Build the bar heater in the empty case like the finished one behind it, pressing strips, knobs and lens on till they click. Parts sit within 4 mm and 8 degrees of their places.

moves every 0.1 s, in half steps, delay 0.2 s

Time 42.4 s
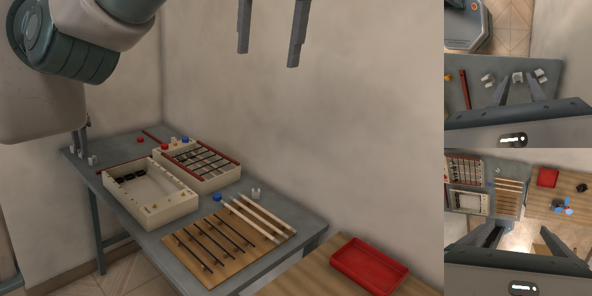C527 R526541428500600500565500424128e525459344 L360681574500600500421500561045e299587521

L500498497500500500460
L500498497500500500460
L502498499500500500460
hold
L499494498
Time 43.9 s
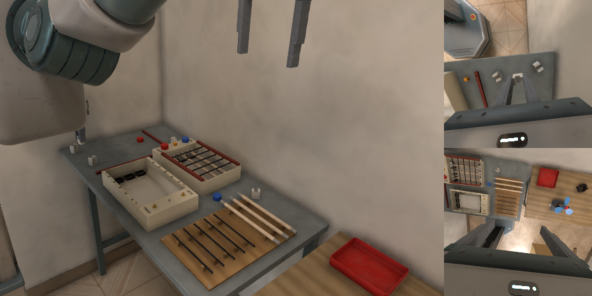C527 R526541428500600500565500424128e525460344 L364662571499600500439499579027e294574528

L549478465498548504500
L552484462497548505500
L558488460495548504500
L565492456495546504500
L568494454495546504500
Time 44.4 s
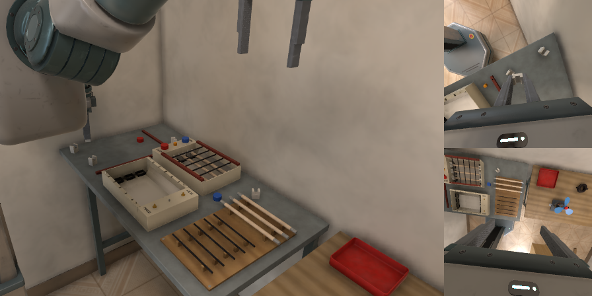C527 R526541428500600500565500424128e525460344 L375658564495600499470499595027e300572536

L571496451498546504500
L573498453498548504500
L574498451498548504500e569564511
L574498451495548504500
L574498451495548504500
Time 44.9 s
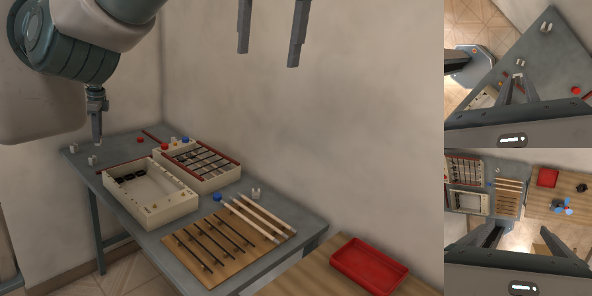C527 R526541428500600500565500424128e525460344 L390657554492600500504501600027e312581541

L573496453495546504500
L573498453498546504500e583542519
L569498455498548504500e581528526
L565500456498548504500e582512533
L559502461497548505500e577504533
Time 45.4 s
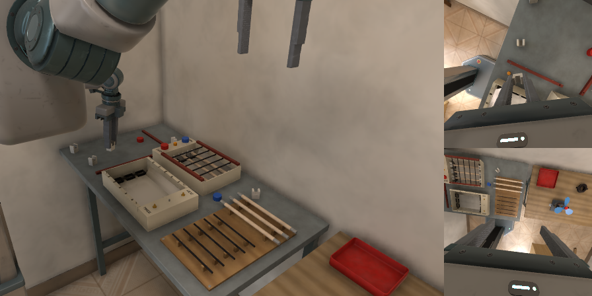C527 R526541428500600500565500424128e525460344 L404657545488599500534504594027e328592544

L553506464495546504500e571506526
L552514465495546504500e573506525
L550524466495542504500e572510518
L538536474497536505500
L524546482497526505500
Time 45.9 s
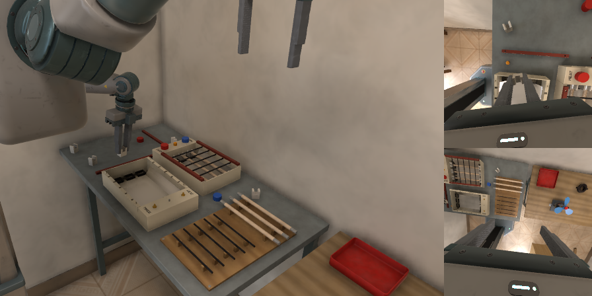C527 R526541428500600500565500424128e525460344 L416659538485599503564508577027e343593549

L508556491498516504500
L502560496
L499556498
L499548498
L499530498
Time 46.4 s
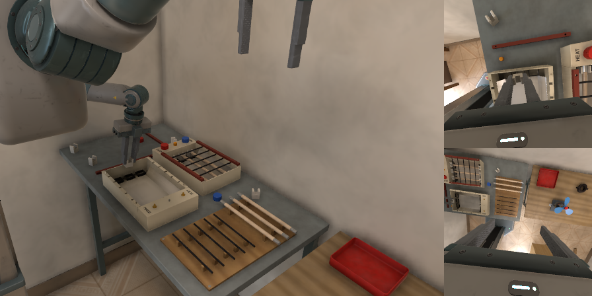C527 R526541428500600500565500424128e525460344 L420670535482598503575511566027e349597547

hold
hold
hold
hold
hold
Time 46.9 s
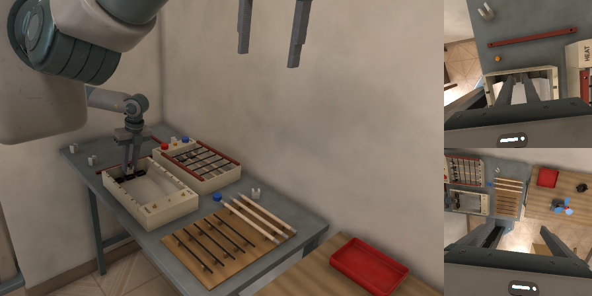C527 R526541428500600500565500424128e525460344 L420675535483598504575511566027e349598546

hold
L498506501
L498514501
L498518501
L500514500
L503510500
L506506498500500497500
L504504499500500490500
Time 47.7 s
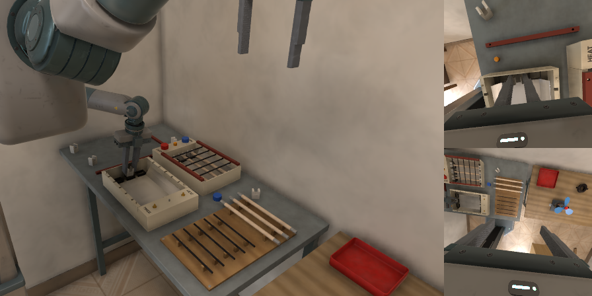C527 R526541428500600500565500424128e525460344 L420678535482598504575511566027e349599546

L502504499496500480500
L497506500495500473500
L497508500494500471500
L494510499
L494510499
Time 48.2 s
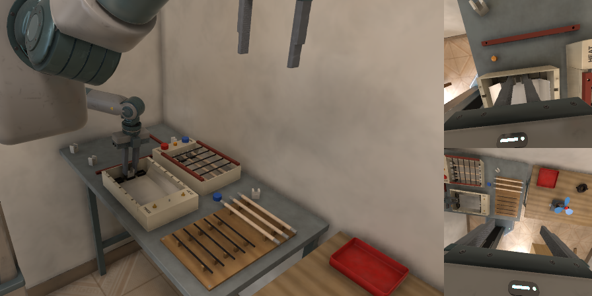C527 R526541428500600500565500424128e525460344 L420680535496600501575502566027e341596546

L497508500
hold
hold
hold
hold
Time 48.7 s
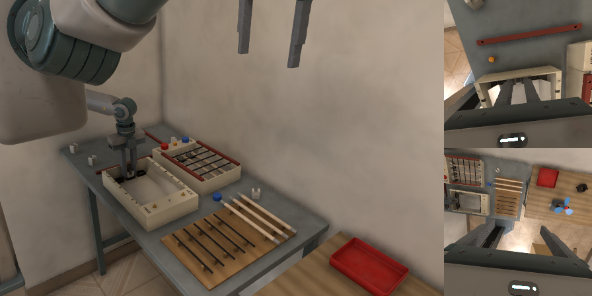C527 R526541428500600500565500424128e525460344 L420681535499600500576500565027e338595545

hold
L496500498500500500510
L496500498500500500509
hold
L500498500
